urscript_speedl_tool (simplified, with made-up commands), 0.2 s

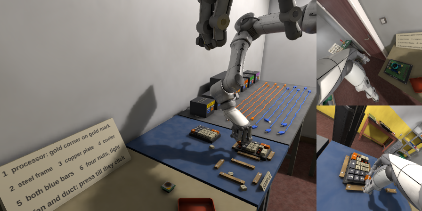R 323 500 824, 0 100 1, 47 1 -88, 3, tips 17 37 123, 18 65 124, 7 47 73, -10 45 65. L 114 21 292, 0 100 0, 95 0 32, 104, tips 9 10 133, 25 -112 135, 6 -113 135, -11 -113 131. Base. Camera 542, -2 36 93, 100 4 0

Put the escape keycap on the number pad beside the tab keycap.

right: speedl(in_tool([0.000, -0.003, 0.005, 0.00, 0.01, 1.61]), a=5)
right: rq_move(255)
right: set_thumb([0.000, 0.000, 0.000])
right: set_index([0.000, 0.000, 0.000])
right: set_middle([0.000, 0.000, 0.000])
right: set_ring([0.000, 0.000, 0.000])
left: speedl(in_tool([0.000, 0.000, 0.000, 0.00, 0.00, 0.00]), a=5)
left: rq_move(0)
left: set_thumb([0.000, 0.000, 0.000])
left: set_index([0.000, 0.000, 0.000])
left: set_middle([0.000, 0.000, 0.000])
left: set_ring([0.000, 0.000, 0.000])
set_base([0.000, 0.000, 0.00])
